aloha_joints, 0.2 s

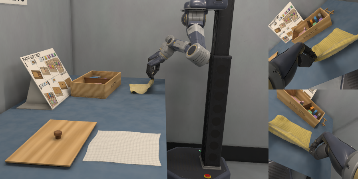R joints 6 -20 -43 128 -30 -78 28, 313 -54 108, 0 6 -100, 100 1 0, 0, tips 15 35 124, 21 49 125, 7 46 125, -12 47 122, -28 49 110. L joints 86 54 -138 137 -1 -75 72, 309 157 110, 1 -6 -100, -100 -1 0, 0, tips 15 -53 119, 22 -56 126, 4 -56 127, -13 -47 121, -27 -49 109. Torso joints 636. Base. Camera 268 1873 475, 9 -96 -26, -100 -10 2
[1.502, 0.938, -2.403, 2.386, -0.021, -1.308, 1.265, 0.00, 0.015, -0.053, 0.119, 0.022, -0.056, 0.126, 0.004, -0.056, 0.127, -0.013, -0.047, 0.121, -0.027, -0.049, 0.109, 0.111, -0.356, -0.755, 2.239, -0.517, -1.361, 0.492, 0.00, 0.015, 0.035, 0.124, 0.021, 0.049, 0.125, 0.007, 0.046, 0.125, -0.012, 0.047, 0.122, -0.028, 0.049, 0.110, 0.636, 0.000, 0.000, 0.000]

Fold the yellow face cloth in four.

[1.466, 0.924, -2.306, 2.339, 0.050, -1.307, 1.224, 0.00, 0.019, -0.071, 0.108, 0.020, -0.035, 0.116, 0.004, -0.044, 0.120, -0.013, -0.047, 0.121, -0.028, -0.049, 0.109, 0.143, -0.258, -0.760, 2.189, -0.451, -1.390, 0.481, 0.00, 0.019, 0.067, 0.108, 0.018, 0.029, 0.115, 0.005, 0.037, 0.120, -0.012, 0.048, 0.122, -0.028, 0.049, 0.110, 0.636, 0.000, 0.000, 0.000]
